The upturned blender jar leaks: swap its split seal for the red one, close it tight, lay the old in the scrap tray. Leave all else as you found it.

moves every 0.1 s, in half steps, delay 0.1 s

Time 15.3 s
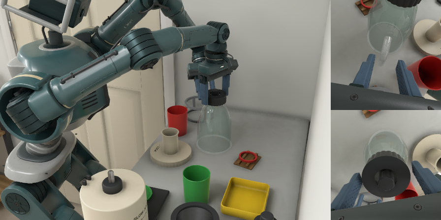C527 R533628518500600499425500434086e481567465 L529641546509574434401500487037e486548545

R502500498500500500497 L500500500500500500493
L502506500
R500500500 L504516498e511516491
L505528489500502500500e520530478
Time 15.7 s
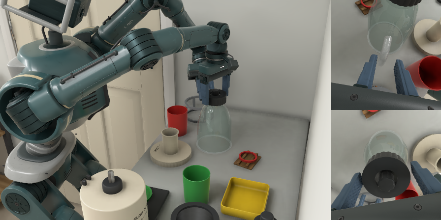C527 R533628518500600500425500434083e481567464 L530642546509574434401500487030e487548545

L506540479e522536478
L506540475500502500500e517530484
L504532476e511524485
R498498500 L502522482e506518483
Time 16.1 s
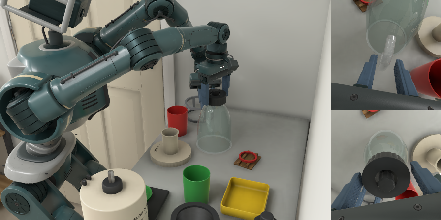C527 R533628518500600500425500434083e481567464 L531650542508574434401500488030e491554541

L501514486e505514486
L501508492
hold
hold
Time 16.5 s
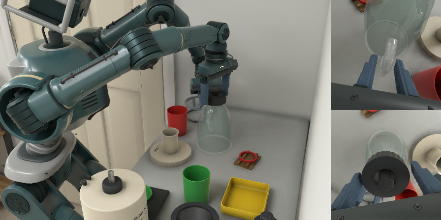C527 R533628518500600500425500434083e481567464 L531653539508574434401500488030e492557538

R500500500500500500460 L500500500500500500470
R500500500500500500460
R502500500500500500460
R500500500500500500460
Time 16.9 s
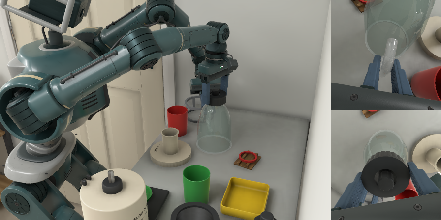C527 R533628518500600500425500434071e481567464 L531653539508574434401500488016e492558538

R500500500500500500490
R500500500500500500490
R500500500500500500490
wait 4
R500500500500474500500
R500500500500446500500
R500500500500418500500
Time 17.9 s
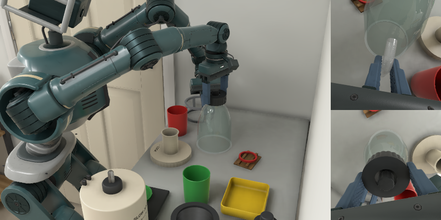C527 R533628518500600500430500429070e481567464 L531653539508574434401500488016e492557538

R500500500500400500500
R500500500500392502500
R500500500500390502500
R500500498500392500500
